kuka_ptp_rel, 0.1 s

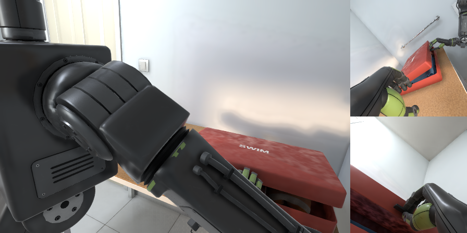R joints 28 55 -87 91 -102 -83 153, 461 -252 122, 96 24 -10, 10 1 99, 2, tips 15 40 123, 21 57 125, 5 58 124, -14 58 122, -27 56 109. L joints 50 92 -72 126 144 -20 -75, 373 223 201, 26 -39 -88, -47 75 -47, 42, tips 15 -18 124, 21 -75 125, 4 -75 125, -13 -76 122, -28 -77 110. Torso joints 465. Base. Camera -93 -436 501, 72 61 -33, 65 -76 4

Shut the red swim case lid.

R: PTP_REL {A1 -0.36, A2 -0.73, A3 -0.11, A4 -1.41, A5 -0.30, A6 -0.54, A7 0.59}
R: GRIP(0.0)
L: GRIP(41.8)
